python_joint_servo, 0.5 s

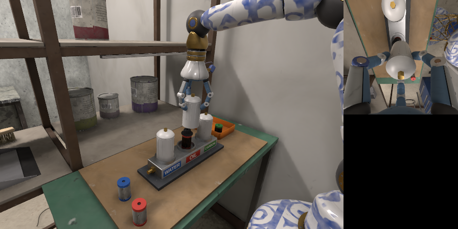R joints 40 22 46 87 -16 78 -139, 515 -39 249, 0 1 -100, -83 56 0, 52, tips 0 -34 145, 29 18 146, -29 18 146. Torso joints 471. Base. Camera 151 445 460, 64 -67 -38, -72 -70 3
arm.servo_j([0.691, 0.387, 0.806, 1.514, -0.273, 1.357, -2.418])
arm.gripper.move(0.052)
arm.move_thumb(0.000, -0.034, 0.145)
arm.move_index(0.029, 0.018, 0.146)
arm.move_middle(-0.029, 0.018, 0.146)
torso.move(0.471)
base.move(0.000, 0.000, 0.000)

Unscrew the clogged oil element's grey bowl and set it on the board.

arm.servo_j([0.639, 0.206, 0.620, 1.775, -0.116, 1.200, -1.458])
arm.gripper.move(0.037)
arm.move_thumb(0.000, -0.004, 0.132)
arm.move_index(-0.007, -0.003, 0.124)
arm.move_middle(0.007, -0.003, 0.124)
